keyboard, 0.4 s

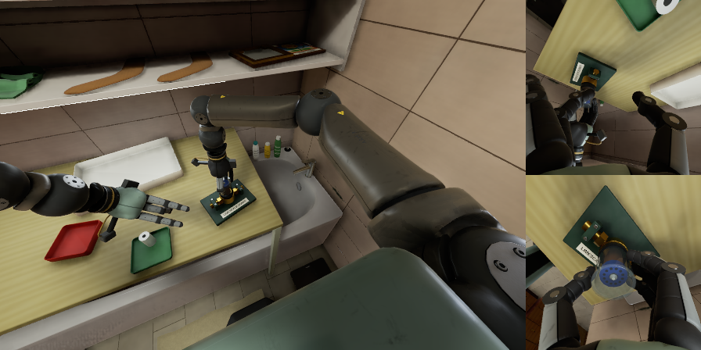R -150 541 432, -1 100 0, -1 0 100, 48, tips 0 -33 144, 23 27 145, 0 33 146, -23 26 145. L -318 462 289, 21 87 45, -92 1 40, 56, tips 0 38 145, 23 -101 130, 0 -35 146, -23 -101 130. Base. Camera 663, 0 75 67, 100 0 0

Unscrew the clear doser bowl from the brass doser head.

R> a1 s1 q11 x15 thumb 0 1 0 middle 0 -2 0
